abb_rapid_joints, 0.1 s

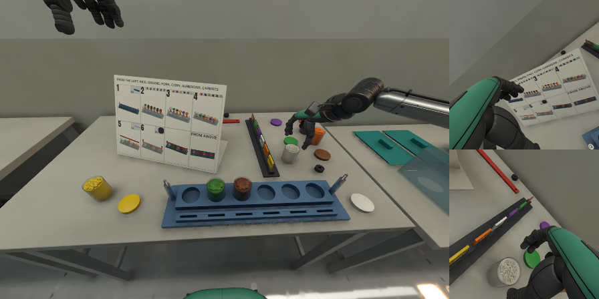R joints 109 70 -101 107 77 -54 27, 553 -274 108, 0 -1 -100, 96 26 0, 68, tips 14 5 124, 23 88 126, 7 88 125, -10 40 66, -21 39 59. L joints 118 44 -54 102 82 -115 52, 443 174 426, 0 0 -100, -100 0 0, 96, tips 15 12 123, 21 -106 124, 4 -106 125, -13 -107 122, -28 -104 102. Torso joints 229. Base. Head -2 34. Camera 150 -4 436, 73 -3 -68, -4 -100 1
T_ROB_R: MoveAbsJ [108.7,70.4,-101.0,107.4,77.0,-54.3,26.6], vmax, fine, tool0;
T_ROB_R: g_MoveTo 67.9;
T_ROB_R: Set_thumb [14.4,5.1,124.1];
T_ROB_R: Set_index [23.5,87.8,125.6];
T_ROB_R: Set_middle [6.5,88.3,125.1];
T_ROB_R: Set_ring [-9.8,40.3,65.8];
T_ROB_R: Set_little [-21.4,39.0,59.2];
T_ROB_L: MoveAbsJ [117.9,44.2,-54.1,102.4,82.2,-115.3,52.5], vmax, fine, tool0;
T_ROB_L: g_MoveTo 96.0;
T_ROB_L: Set_thumb [15.1,12.0,123.1];
T_ROB_L: Set_index [21.1,-105.7,124.2];
T_ROB_L: Set_middle [4.0,-106.2,125.3];
T_ROB_L: Set_ring [-12.5,-106.9,121.5];
T_ROB_L: Set_little [-28.1,-104.4,102.2];
Set_torso [229.1];
Set_base [0.0,0.0,0.0];
Set_head [-2.3,34.5];

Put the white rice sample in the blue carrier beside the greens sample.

T_ROB_R: MoveAbsJ [108.1,70.1,-104.3,107.8,74.5,-51.0,28.6], vmax, fine, tool0;
T_ROB_R: g_MoveTo 67.7;
T_ROB_R: Set_thumb [14.4,5.3,124.2];
T_ROB_R: Set_index [23.5,87.9,125.6];
T_ROB_R: Set_middle [6.4,87.9,125.0];
T_ROB_R: Set_ring [-9.8,40.5,65.8];
T_ROB_R: Set_little [-21.2,39.0,59.2];
Set_base [0.0,0.1,0.0];
Set_head [-2.1,34.4];
